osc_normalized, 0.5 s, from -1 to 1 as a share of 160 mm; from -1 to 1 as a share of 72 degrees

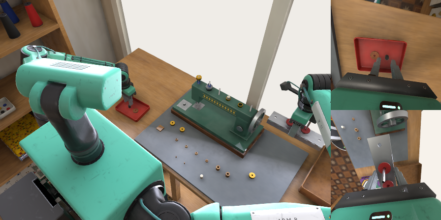R 637 -322 311, 0 0 -100, 100 1 0, 48. L 468 442 59, 0 0 -100, -2 100 0, 30. Base. Camera -33 -382 1068, 44 47 -76, 68 -73 -6

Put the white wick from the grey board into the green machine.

[0.002, -0.003, -0.002, 0.000, 0.000, 0.000, 0.32, -0.087, -0.643, 0.128, 0.000, 0.000, 0.000, 0.46, 0.000, 0.000, 0.000]
